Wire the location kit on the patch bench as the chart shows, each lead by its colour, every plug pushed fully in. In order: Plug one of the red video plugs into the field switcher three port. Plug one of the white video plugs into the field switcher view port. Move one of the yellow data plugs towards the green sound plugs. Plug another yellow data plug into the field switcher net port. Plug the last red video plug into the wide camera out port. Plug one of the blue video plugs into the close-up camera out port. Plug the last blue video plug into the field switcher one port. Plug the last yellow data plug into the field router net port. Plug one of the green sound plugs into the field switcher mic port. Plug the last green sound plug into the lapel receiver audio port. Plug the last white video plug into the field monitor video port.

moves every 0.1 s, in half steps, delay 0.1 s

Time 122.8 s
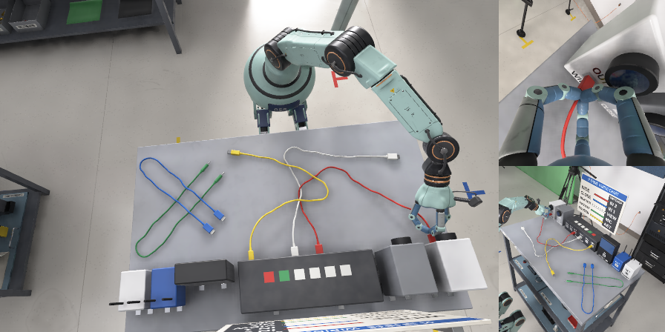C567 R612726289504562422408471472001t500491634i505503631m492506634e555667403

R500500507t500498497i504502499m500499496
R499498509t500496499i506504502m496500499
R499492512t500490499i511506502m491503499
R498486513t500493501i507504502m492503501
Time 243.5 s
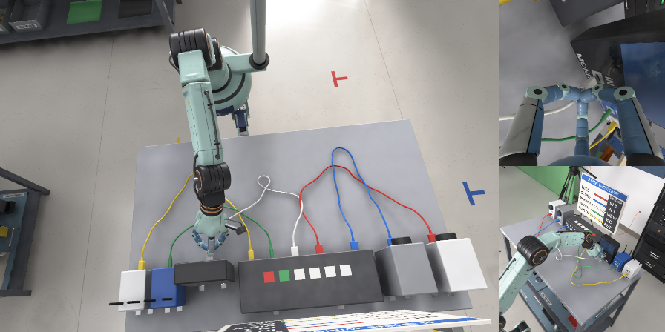C567 R454725279486578439424452456001t500491633i504503631m491506634e449656400

hold
R502500501t500507495i495497496m509494493
R501500506
R500502507500496497500
R497502505496490492500
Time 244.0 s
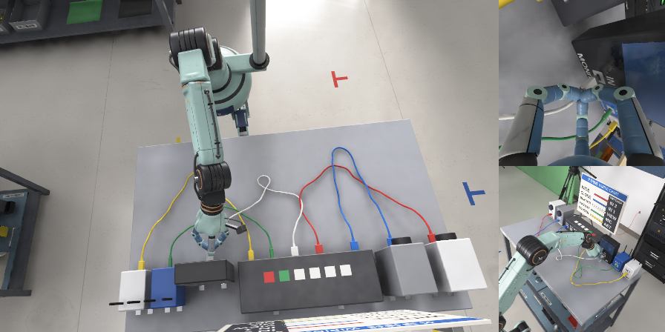C567 R455726280487578439424453455001t500491633i504503631m491506634e449655401

R494500501495488489500
hold
R500500497498498499500
R501502496
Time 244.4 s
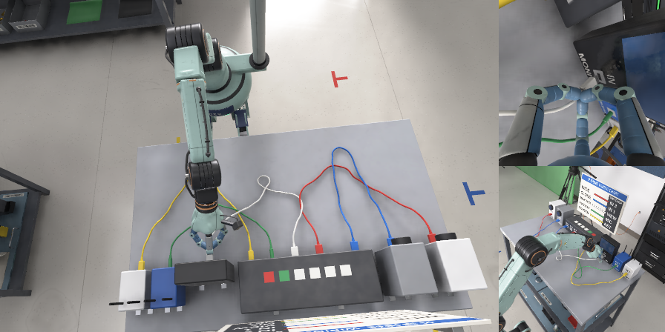C567 R454726280494577436425455453001t500491633i505503631m491506634e447654402

R501500496
R501500496
R501500496
R502500494
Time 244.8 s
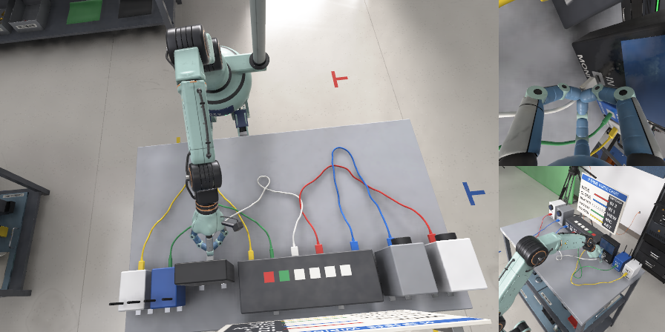C567 R454726279494577436425455453001t500491633i504503631m491506634e447654402

R500498493t500508495i494496496m510494492
R500500493t500509494i493496495m511493491
R500500500i492495494m512492490
Rt500510493
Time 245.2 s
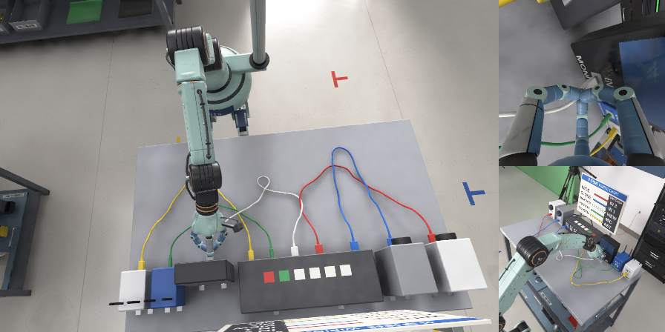C567 R454725278494577436425455453001t500491633i504503631m491506634e447655401

hold
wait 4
R498500496t500508495i494496496m510494493
R499498492m510493492
R500498490t500508494i494496495
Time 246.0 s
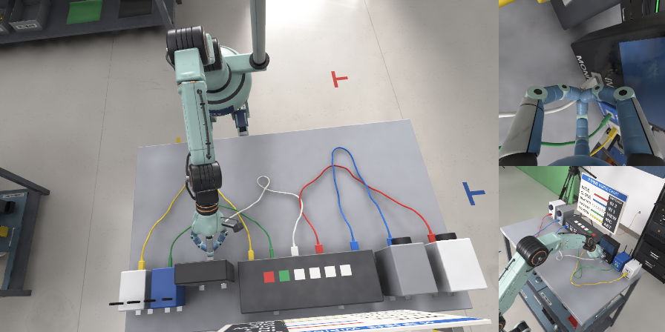C567 R454725278494577436425455453001t500491634i504503631m491506634e447655401

R501500488t500509493i493495494m512493490
R500502486t500510493i492495493m513492490
R502502484498500499500i491495493m514492489
R500502483
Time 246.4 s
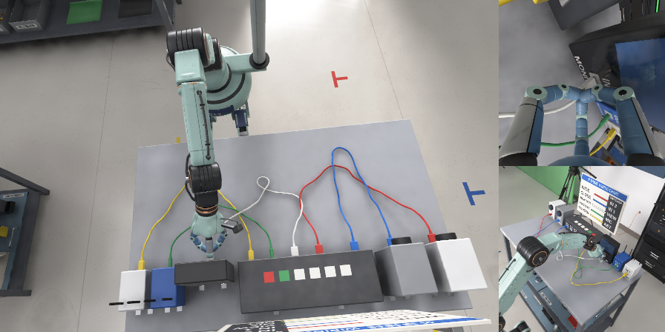C567 R454725277494577436425455452001t500490633i504502630m491505634e448656400

R500502483t500511492
R502502484
R502500484
R502500484
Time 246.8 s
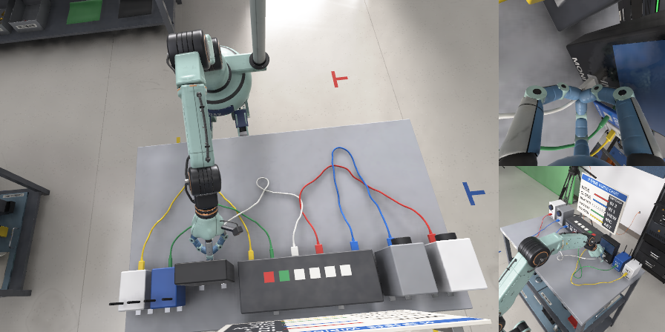C567 R454725276494577436424455453001t500490633i504502630m490504634e448657399

hold
R501500491
R501500498
R501500498
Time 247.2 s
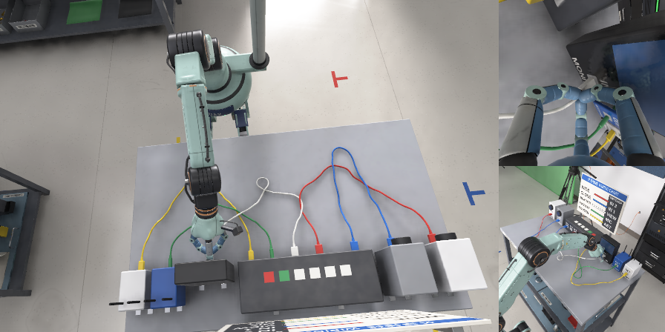C567 R454725276494577436424455453001t500490633i504502630m491504634e447656400

hold
hold
R502500501t500510493i493496494m513494490
R501500506t500504496i499499498m507497494
R500500507t500495499i508504501m497502498
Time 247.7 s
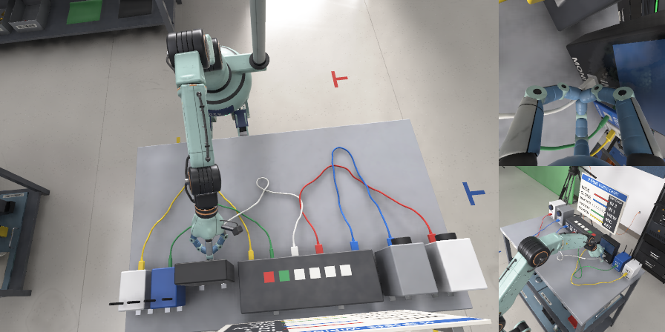C567 R454725276494577436424455453001t500491634i504503631m491505634e447655400

R499498509t500495499i508504502m497501499
R499492512t500490500i510506502m492504499
R498486513t500494500m494503500
R498476523501500498500t500492500i509505500m492505500
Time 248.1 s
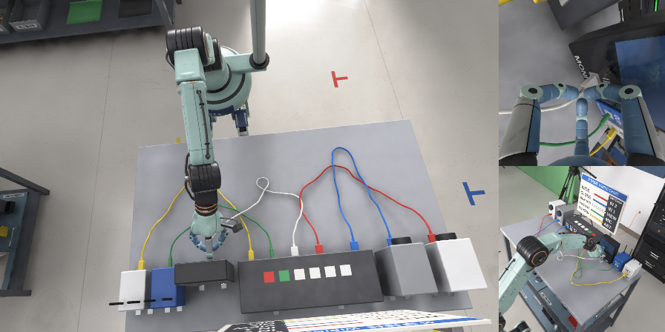C567 R454724279494576436424455453015t500483633i513507632m487508632e447654402

R497466535500500497500t500496500i505503500m495503500
R496452551499500494500t500487501i512507501m488507501
R493442564501500491500t500496500i505502500m496502500
R493438571501500488500t500491502i513507507m488507507
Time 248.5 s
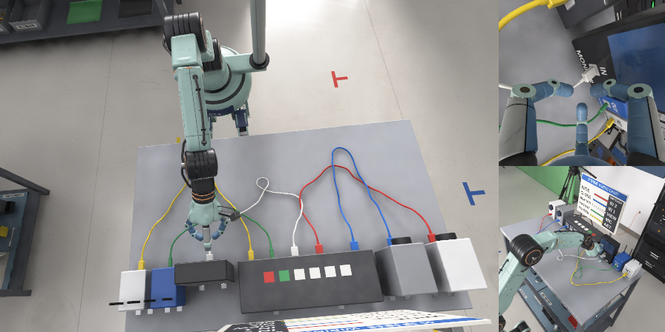C567 R453716288497576435423457453037t500473633i522513633m477513633e445646414

R495438573502500487500t500493503i507504504m493504504
R496444568502500487500t500489510i511507511m488507511
R495452558501500488500t500489511i508505508
R496462544501500491500
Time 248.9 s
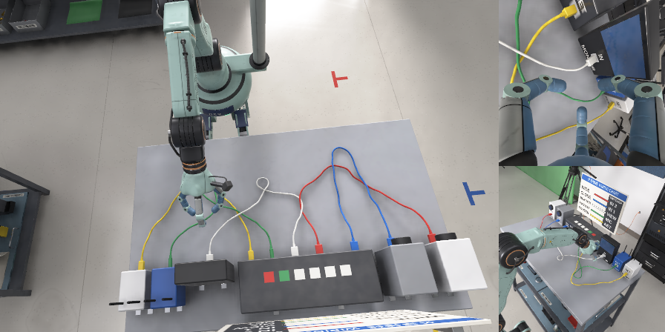C567 R452703303504576435419464453061t500463640i534519641m466520642e443638430

R498470530502500494500
R498486516i500500501m500500501
R499496504
hold
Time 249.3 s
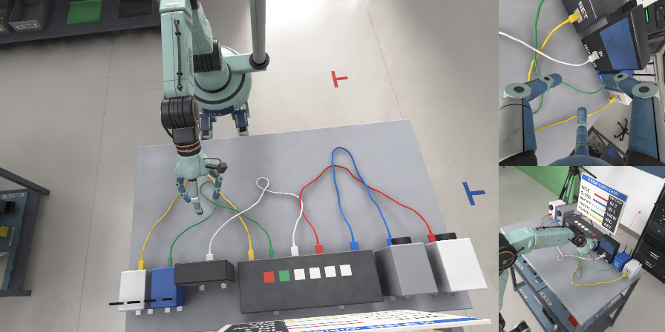C567 R452698309507576436418468453070t500457646i537522645m463522645e443637434

hold
hold
hold
hold
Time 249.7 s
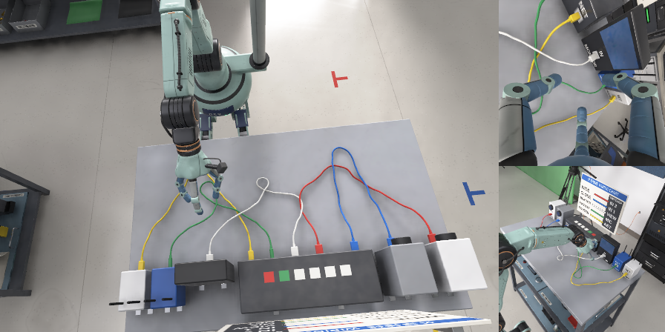C567 R452698308507577436418468453070t500457646i537522646m463522646e443637434

hold
hold
hold
hold
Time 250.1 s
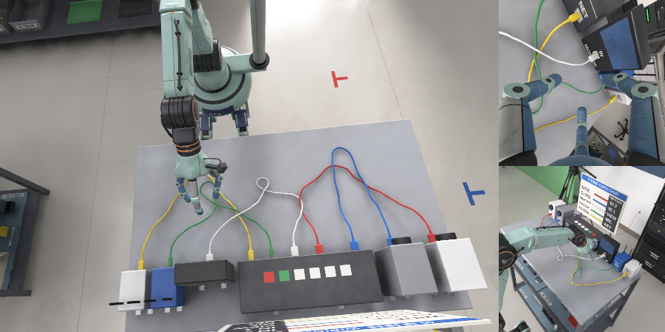C567 R452698308507577436418468453070t500457646i537521646m463522646e443637434

done
